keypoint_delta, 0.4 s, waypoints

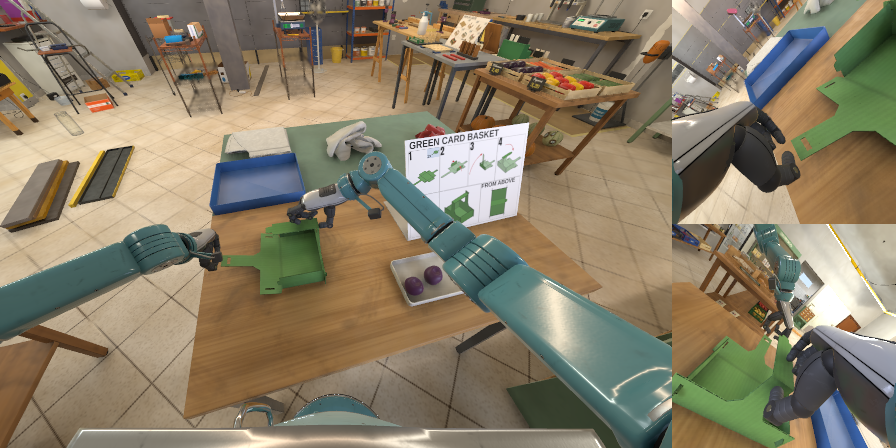R -72 439 386, -34 94 -4, -93 -34 -10, 29, tips 16 16 107, 16 77 108, 6 43 75. L -321 514 333, 0 100 0, 21 0 -98, 7, tips 18 -31 107, 18 -63 108, 6 -44 74. Base. Head 0 48. Camera 1389, 0 74 67, 100 0 0

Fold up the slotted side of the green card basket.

R499501500505502500496499499t500500500i500501500m500500499 L517518503500501494499501503t500500500i500501500m499500500 E500499
